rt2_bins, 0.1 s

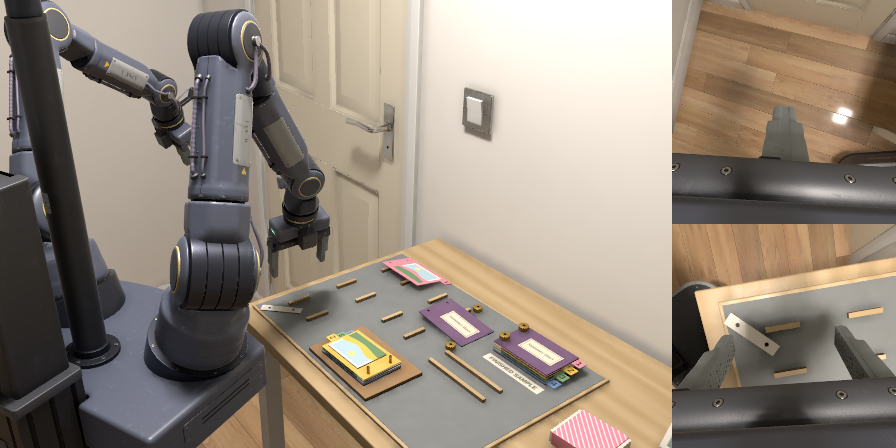R 407 -100 106, 18 22 -96, 88 -48 6, 95. L 569 339 192, 41 11 -90, -20 -96 -21, 0. Base. Camera -619 -853 805, 76 49 -44, 53 -85 -2

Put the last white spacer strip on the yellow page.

0 120 129 126 131 127 100 35 128 128 128 128 128 128 254 128 128 128
